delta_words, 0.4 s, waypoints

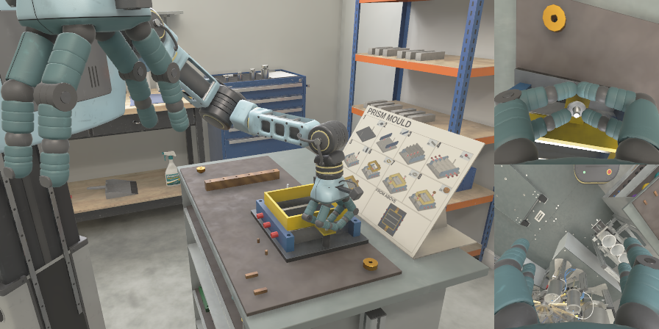R -112 85 288, 0 100 0, 46 0 89, 112, tips 19 -66 131, 19 66 131, -19 66 131, -19 -66 131. L 181 468 754, 6 99 -10, -86 0 -51, 0, tips 18 7 109, 19 -7 108, -19 -14 109, -19 14 109. Base. Camera 539, -1 37 93, 100 3 0

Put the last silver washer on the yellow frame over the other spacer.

R right 0 L down 10t500500500i500501499m500503498r500497498 B500500500
